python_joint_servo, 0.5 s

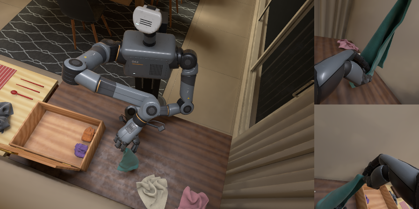R joints 114 47 -91 110 70 -109 124, 612 -68 1207, 23 -22 -95, 67 -67 32, 0, tips 17 44 121, 24 57 124, 6 56 124, -13 52 121. L joints 35 14 -68 100 -30 -89 155, 583 -87 979, 72 -49 -50, -56 -83 1, 13, tips 17 -32 123, 25 -60 124, 6 -63 124, -14 -60 121. Torso joints 682. Base. Camera 836 21 2074, -45 4 -89, -5 100 8
right.servo_j([1.989, 0.820, -1.584, 1.926, 1.218, -1.910, 2.162])
right.gripper.move(0.000)
right.move_thumb(0.017, 0.044, 0.121)
right.move_index(0.024, 0.057, 0.124)
right.move_middle(0.006, 0.056, 0.124)
right.move_ring(-0.013, 0.052, 0.121)
left.servo_j([0.615, 0.252, -1.193, 1.749, -0.519, -1.559, 2.698])
left.gripper.move(0.013)
left.move_thumb(0.017, -0.032, 0.123)
left.move_index(0.025, -0.060, 0.124)
left.move_middle(0.006, -0.063, 0.124)
left.move_ring(-0.014, -0.060, 0.121)
torso.move(0.682)
base.move(0.000, 0.000, 0.000)

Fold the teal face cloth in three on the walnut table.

right.move_thumb(0.021, 0.067, 0.109)
right.move_index(0.022, 0.040, 0.116)
right.move_middle(0.006, 0.048, 0.120)
left.servo_j([0.611, 0.259, -1.189, 1.753, -0.520, -1.555, 2.696])
left.gripper.move(0.000)
left.move_thumb(0.017, -0.040, 0.124)
left.move_index(0.024, -0.052, 0.125)
left.move_middle(0.006, -0.054, 0.124)
left.move_ring(-0.013, -0.051, 0.121)
